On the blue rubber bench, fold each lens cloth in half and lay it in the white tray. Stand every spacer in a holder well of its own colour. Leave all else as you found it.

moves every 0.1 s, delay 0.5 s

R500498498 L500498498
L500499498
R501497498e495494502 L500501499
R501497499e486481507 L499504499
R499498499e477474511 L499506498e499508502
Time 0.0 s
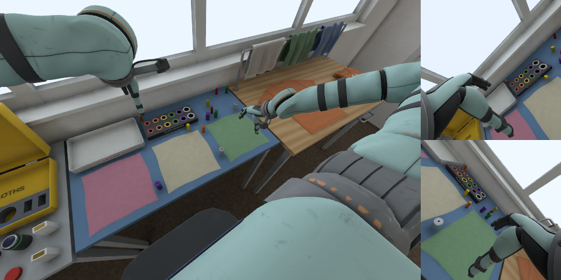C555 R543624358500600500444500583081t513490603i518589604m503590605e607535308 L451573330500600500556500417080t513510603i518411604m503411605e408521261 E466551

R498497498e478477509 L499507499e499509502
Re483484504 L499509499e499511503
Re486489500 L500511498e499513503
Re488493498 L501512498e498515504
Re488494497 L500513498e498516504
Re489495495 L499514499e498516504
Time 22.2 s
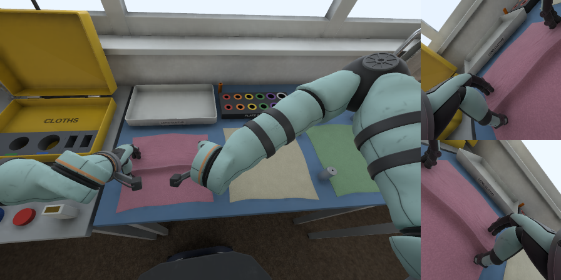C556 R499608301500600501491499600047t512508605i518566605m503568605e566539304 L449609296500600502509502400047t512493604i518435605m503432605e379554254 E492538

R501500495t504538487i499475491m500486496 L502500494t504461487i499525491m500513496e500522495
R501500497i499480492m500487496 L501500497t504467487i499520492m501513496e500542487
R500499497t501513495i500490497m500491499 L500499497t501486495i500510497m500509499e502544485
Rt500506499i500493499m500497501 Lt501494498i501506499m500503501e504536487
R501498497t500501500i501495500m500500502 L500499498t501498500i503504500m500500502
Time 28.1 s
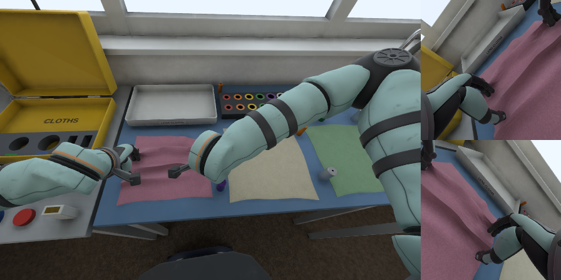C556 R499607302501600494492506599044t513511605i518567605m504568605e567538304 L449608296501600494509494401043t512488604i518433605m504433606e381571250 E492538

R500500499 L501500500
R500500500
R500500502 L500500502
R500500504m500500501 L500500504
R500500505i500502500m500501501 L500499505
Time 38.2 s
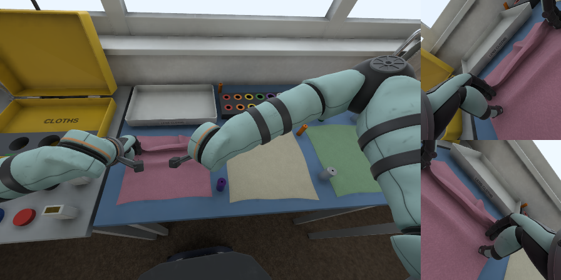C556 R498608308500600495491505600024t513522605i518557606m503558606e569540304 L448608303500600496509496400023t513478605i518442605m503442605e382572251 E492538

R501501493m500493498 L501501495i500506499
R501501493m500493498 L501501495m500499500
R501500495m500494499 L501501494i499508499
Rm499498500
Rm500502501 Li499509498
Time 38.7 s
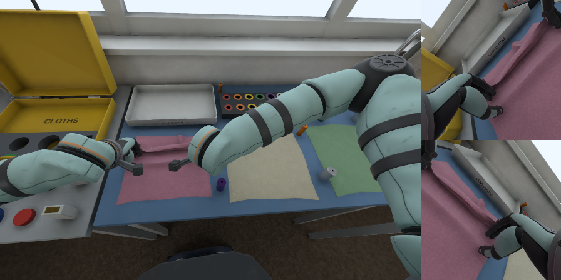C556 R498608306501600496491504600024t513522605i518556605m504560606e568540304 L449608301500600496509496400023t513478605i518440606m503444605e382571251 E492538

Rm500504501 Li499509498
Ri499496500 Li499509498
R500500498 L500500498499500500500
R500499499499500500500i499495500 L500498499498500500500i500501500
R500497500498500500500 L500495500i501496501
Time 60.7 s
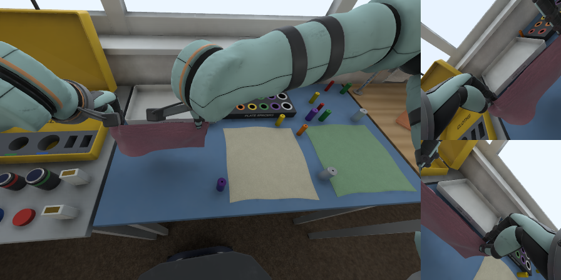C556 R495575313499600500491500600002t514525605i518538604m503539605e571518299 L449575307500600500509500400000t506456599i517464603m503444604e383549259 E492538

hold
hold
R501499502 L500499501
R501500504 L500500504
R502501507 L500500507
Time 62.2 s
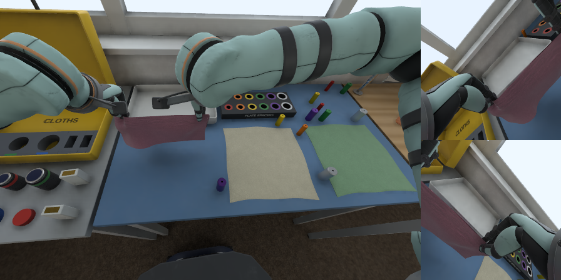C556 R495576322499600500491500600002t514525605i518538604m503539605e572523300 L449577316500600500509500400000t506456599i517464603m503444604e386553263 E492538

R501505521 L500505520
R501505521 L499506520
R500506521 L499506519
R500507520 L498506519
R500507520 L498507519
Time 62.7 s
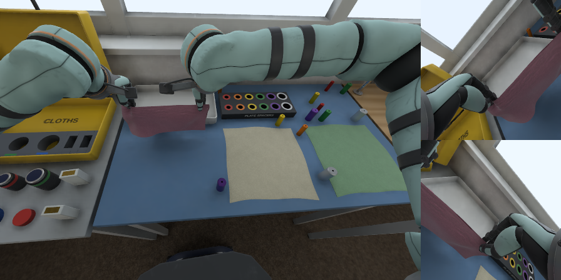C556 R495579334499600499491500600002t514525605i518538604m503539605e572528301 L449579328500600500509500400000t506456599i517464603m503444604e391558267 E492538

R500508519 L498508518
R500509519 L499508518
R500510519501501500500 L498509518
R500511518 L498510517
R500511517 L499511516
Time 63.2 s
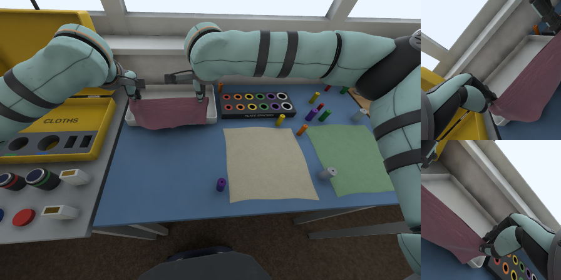C556 R494583346499600500491500600002t514525605i518538604m503539605e569534303 L449583339500600500509500400000t506456599i517464603m503444604e396562270 E492538

R501512516 L499512515
R501513515 L499512513
R500512514 L498511512
R500511513 L498511512
R501510512 L498510511
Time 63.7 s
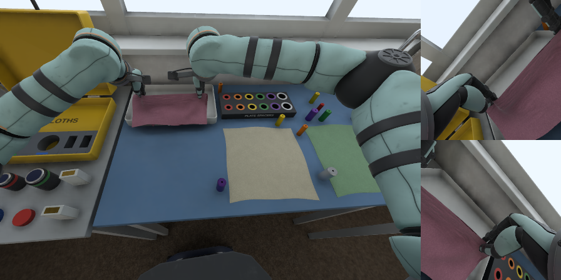C556 R493589356499600500492500600002t514525605i518538604m503539605e565540304 L448589349500600500509500400000t506456599i517465603m503444604e402565273 E492538

R501510511 L499510510
R501510510 L499509509
R501509509 L499508508
R501508508 L499508508
R501507507 L499507507500501500500
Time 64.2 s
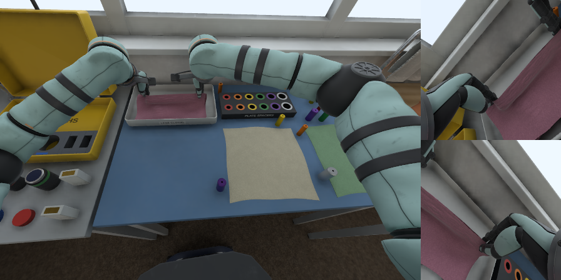C556 R493596364499600500492500600002t514525605i518538604m503539605e560545304 L447596357500600500509500400000t506456599i517464603m503444604e406568275 E492538

R501507506 L499506506
R501506506 L499505505
R501505505 L499504504
R502504504 L499504504
R502503504 L499503504
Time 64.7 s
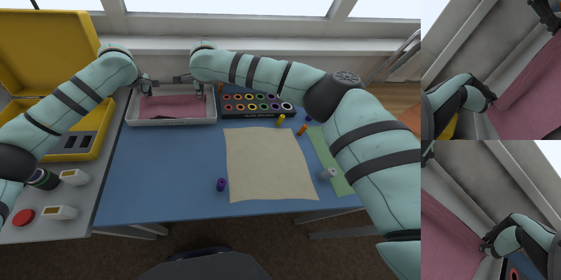C556 R492601370499600500492500600002t514525605i518538604m503539605e556549304 L447602362500600500509500400000t506456599i517465603m503444604e410569276 E492538

R501503503 L499502503
R501502502 L499502501
R502500501 L499501500
R502499500
hold
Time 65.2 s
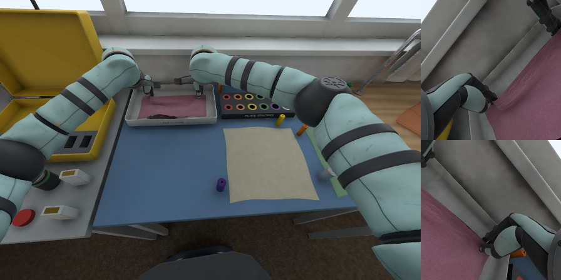C556 R492605373499600500492500600002t514525605i518538604m503539605e553551304 L447605366500600500508500400000t506456599i517465603m503444604e413569277 E492538

hold
L499500499
L499501499t510484491i498513492m501508497
L499500500t508503500i500496500m501503499
L498499500t507520505i501483503m500499501
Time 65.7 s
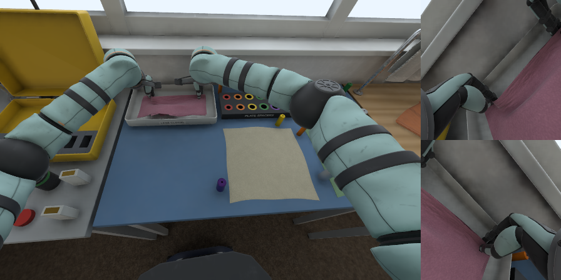C556 R492606375499600500492500600002t514525605i518538604m503539605e552552304 L447606367500600500508500400000t506456599i517465603m503444604e413569278 E492538

L498499500t507524505i500479502m500498501
L498498500t508527505i500476502
L499497500t505516502i499486500
L500496500t501505500i500496500
Lt499499500
Lt499497500
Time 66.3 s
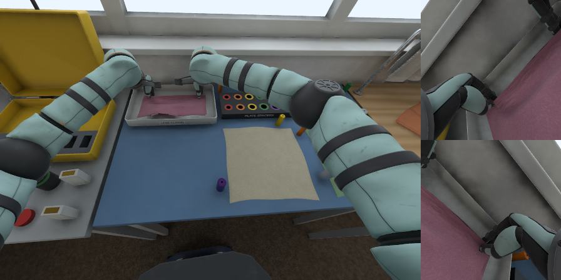C556 R492606375499600500492500600002t513525605i518538604m503539605e552552304 L446607368500600500508500400007t510468603i518453605m503444605e414569278 E492538

L500498498
Li500501500
Lt500503500i500497500m500496500
L500496499
L500493499
L499491498
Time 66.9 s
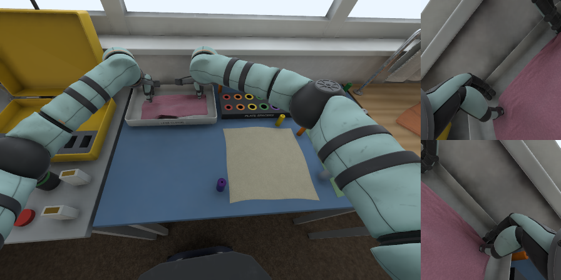C556 R492606375500600500492500600002t513525605i518538604m503539605e552552304 L445606368500600500508500400025t513480604i518442605m504442605e414569278 E492538

L498491498t500501500
L496492497
L495493496
L495495495
L495496495
hold
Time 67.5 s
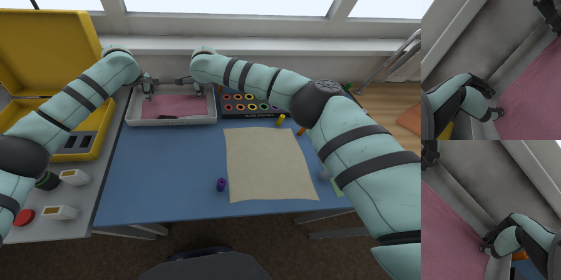C556 R492606375500600500492500600002t513525605i518538604m503539605e552552304 L445604368500600500508500400031t513483604i518439605m504438605e413568278 E492538

hold
hold
L501501498
L502503497
L502504497
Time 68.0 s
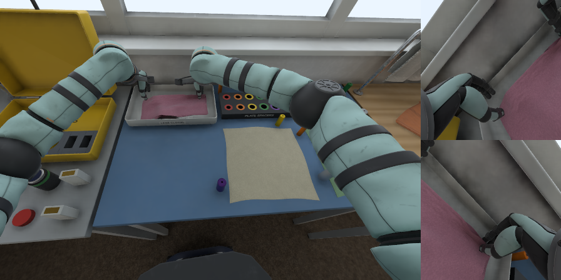C556 R492606375500600500492500600002t513525605i518538604m503539605e552552304 L442601367500600500508500400032t513483604i518439605m504438605e410568277 E492538

L502504497
L503504497
L502504497
L501504498
L501503498
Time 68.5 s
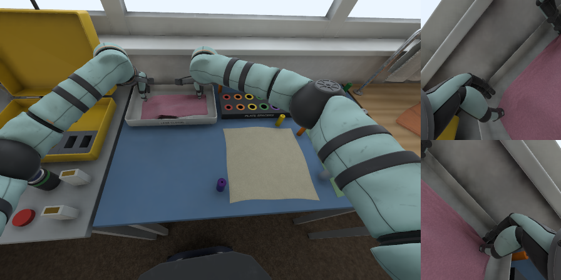C556 R492606375500600500492500600002t513525605i518538604m503539605e552552304 L443603366500600500508500400032t513483604i518439605m504438605e410569277 E492538

L501503498
L501502498501500501500
L501501498
L500500499500500500500
L500500499
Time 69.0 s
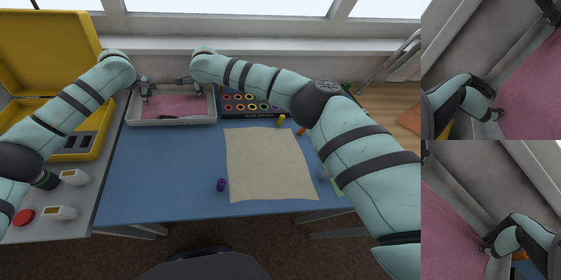C556 R492606375500600500492500600002t513525605i518538604m503539605e552552304 L443607366500600500508500400032t513483604i518439605m504438605e411570276 E492538

hold
hold
Lt500495500i500504500m500505500
hold
Li500504500m500505500
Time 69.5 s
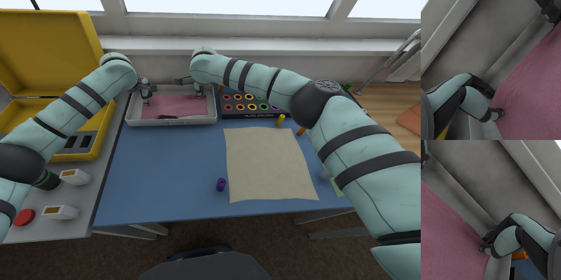C556 R492606375500600500492500600002t513525605i518538604m503539605e552552304 L443608366500600500508500400032t513483604i518439605m504438605e411571276 E492538

Lt500496500i500504500m500505500
Lt500496500i500504500m500505500
Lt500496500i500504500m500505500
Lt500496500i500504500m500505500
Lt500496500i500504500m500505500
Lt500496500i500504500m500505500
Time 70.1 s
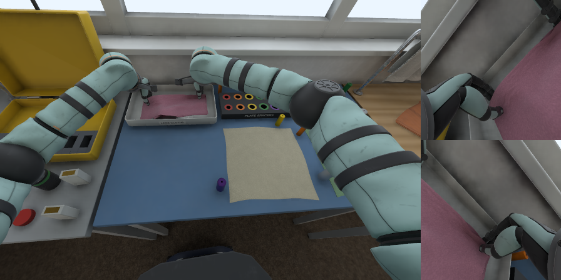C556 R492606375500600500492500600002t513525605i518538604m503539605e552552304 L443608366500600500508500400023t513479604i518443605m504444605e411571276 E492538

Lt500495500i500504500m500505500
Lt500495500i500505500m500505500
Lt500495500i500505500m500505500
Lt500494500i500505500m500506500
Lt500494500i500506500m500506500
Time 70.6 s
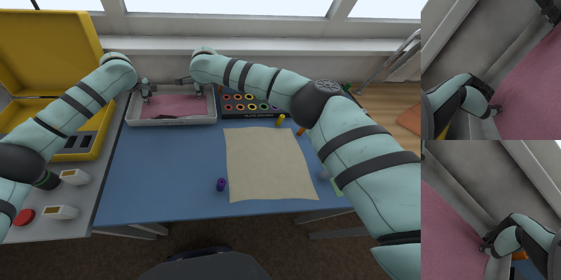C556 R492606375500600500492500600002t513525605i518538604m503539605e552552304 L443608366500600500508500400012t513475605i518449605m504451605e411571276 E492538

Lt500493499i500506499m500506499
Lt500497499i500507498m500504499
Lt501493498i500505498
Lt501489497i499506498m500503498
Lt502486496i499507497m500504497
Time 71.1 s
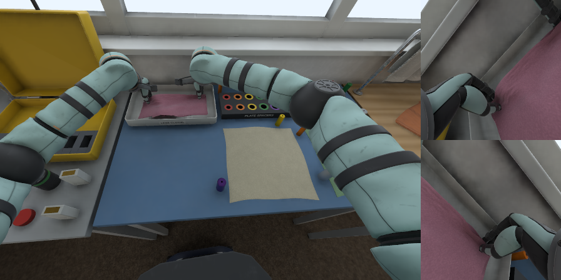C556 R492606375500600500492500600002t513525605i518538604m503539605e552552304 L443607366500600500508500400002t512471605i518454606m504458606e411571276 E492538

hold
Lm501504498
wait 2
R501497498 L500499498
R501495497 L500497498
R501493495 L500494498
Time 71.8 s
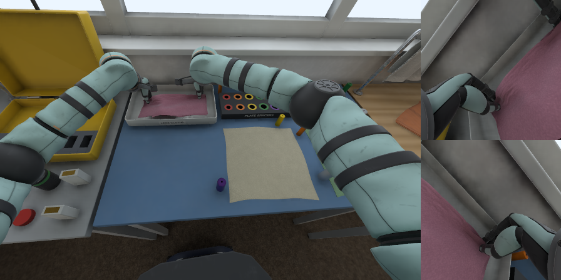C556 R492606375500600500492500600002t513525605i518538604m503539605e552552304 L444607366500600500508500400000t511470605i519456606m503460606e411571276 E492538

R502492494 L500491498
R502490493 L501489497
R502489492 L501487496
R502488491 L500485495
R502487490 L500484494
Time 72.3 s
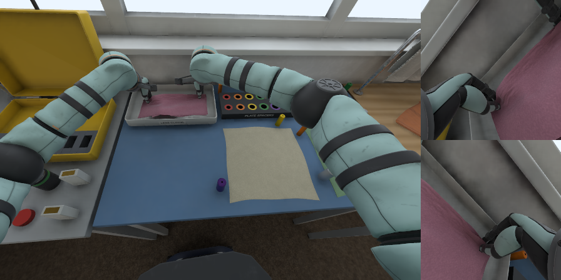C556 R492605374500600500492500600002t513525605i518538604m503539605e553551304 L443607365499600500508500400000t512470605i518457605m504459606e410570276 E492538

R503486490 L501485493
R502486490 L501485491
R502486490 L501485490
R502487489 L501486491
R502490491 L500488493
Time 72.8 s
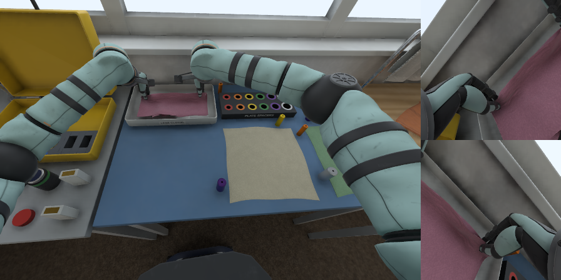C556 R493599370500600501492499600002t513525605i518538604m503539605e558548304 L443600364500600500508500400000t512469605i518457605m504459606e409568276 E492538

R502493494 L500492495
R501495497 L501496497
hold
hold
L500498498
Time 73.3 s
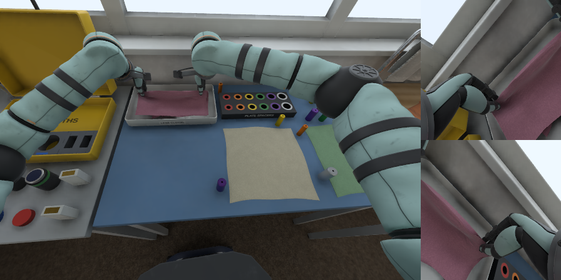C556 R494593365499600501492499600002t513525605i518538604m503539605e562544304 L444593360500600500508501400000t512469605i518457605m504459606e406566275 E492538

hold
hold
hold
hold
R501495496 L501495497
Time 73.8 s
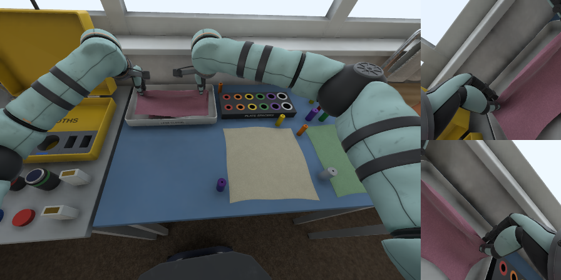C556 R494592365500600500492500600002t513525605i518538604m503539605e562544304 L444592359500600500508500400000t512469605i518457605m504459606e405566275 E492538

R501491493 L501491494
R501487490 L501487490
R501484487 L502483487
R502480485 L502480485
R502478483e505485498 L502478483
R502477482 L502477482
R502478481 L502477481
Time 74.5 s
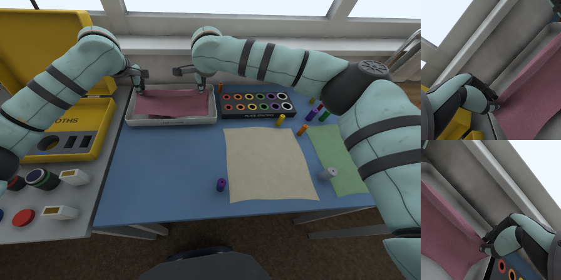C556 R494589363499600500492500600002t513525605i518538604m503539605e563542304 L444590357499600500508500400000t512469605i518457605m504459606e404565274 E492538

R502480480 L502480480
R501481478 L502481479
R502484476 L502484476
R502487475 L502487474
R503491474 L502491474
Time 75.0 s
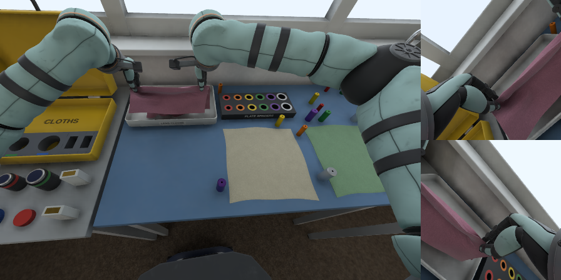C556 R495579354499600501492499600002t513525605i518538604m503539605e568534303 L445579348500600501508501400000t512469605i518457605m504459606e399560273 E492538

R502495474 L502495475
R502498478 L502499478
R502500482 L502500481
R501500486 L502499486
R501499490 L502499490
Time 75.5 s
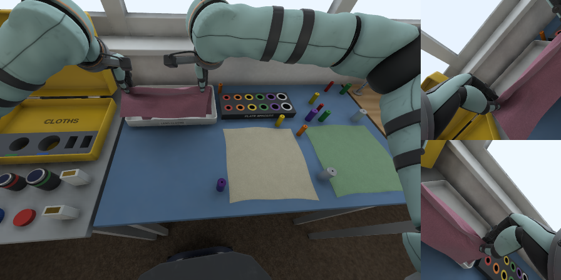C556 R496572341499600501492499600002t513525605i518538604m503539605e572527301 L446572336500600501508501400000t512469605i518457605m504459606e393555269 E492538

R501499494 L501499494
hold
hold
hold
hold
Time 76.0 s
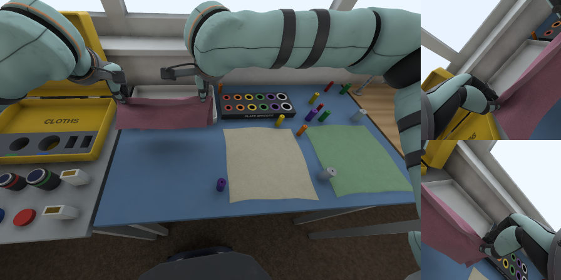C556 R497572332499600500492499600002t513525605i518538604m503539605e574525300 L447572327500600501508501400000t512469605i518457605m504459606e389554265 E492538

hold
hold
hold
hold
hold
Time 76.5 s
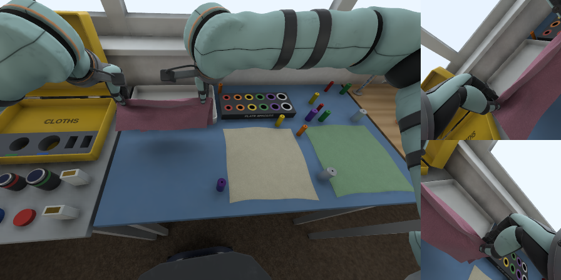C556 R497572332499600500492500600002t513525605i518538604m503539605e574525300 L447572326500600500508500400000t512469605i518457605m504459606e389553265 E492538

hold
hold
hold
R500500500 L499500500
R498503501 L498503501
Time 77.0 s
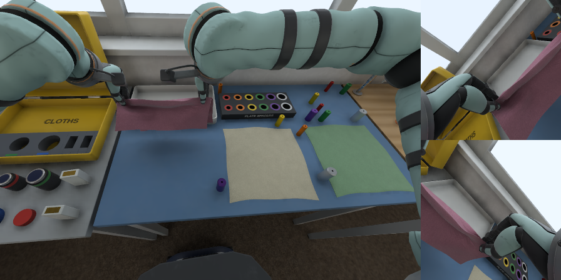C556 R497572332499600500492500600002t513525605i518538604m503539605e574525300 L447572326500600500508500400000t512469605i518457605m504459606e389553265 E492538

R497506502 L497506502
R497508503 L497508503
R496510506 L496510506
R496511509 L496511509
R497512512 L497512512
